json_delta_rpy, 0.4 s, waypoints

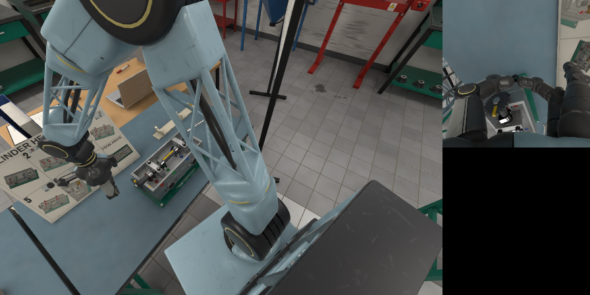R 499 288 127, 1 0 -100, 100 -5 1, 5, tips 0 -16 158, 30 100 174, 0 12 161, -30 99 174. Base. Camera -1 158 780, 48 -37 -79, -61 -79 0

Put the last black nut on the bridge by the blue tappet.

{"arm": {"position": {"x": 12.0, "y": -69.7, "z": 63.4}, "rotation": {"roll": -0.3, "pitch": 0.3, "yaw": 16.9}, "grip": 0.00, "thumb": {"thumb_x": 0.0, "thumb_y": 4.0, "thumb_z": -2.1}, "index": {"index_x": 0.0, "index_y": -4.4, "index_z": 1.8}, "middle": {"middle_x": 0.0, "middle_y": -7.0, "middle_z": -3.8}, "ring": {"ring_x": 0.0, "ring_y": -4.9, "ring_z": 1.3}}}
